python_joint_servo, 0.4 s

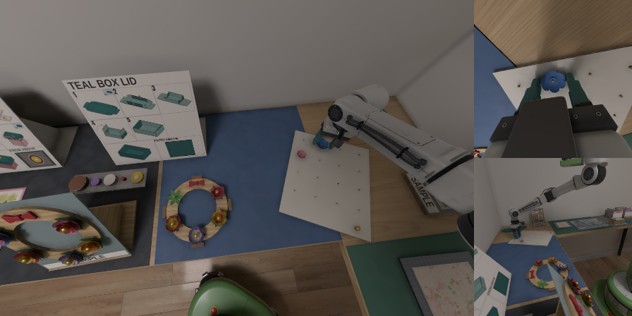R joints 24 72 -104 72 77 -72 41, 937 69 23, 0 0 -100, 18 -98 0, 54. Torso joints 480. Base. Head 29 66. Camera 495 224 576, 36 20 -91, 48 -88 0
arm.servo_j([0.425, 1.261, -1.809, 1.250, 1.339, -1.252, 0.721])
arm.gripper.move(0.054)
torso.move(0.480)
base.move(0.000, 0.000, 0.000)
head.move(0.498, 1.148)

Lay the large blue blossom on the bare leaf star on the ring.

arm.servo_j([0.422, 1.278, -1.829, 1.250, 1.361, -1.238, 0.732])
arm.gripper.move(0.050)
torso.move(0.479)
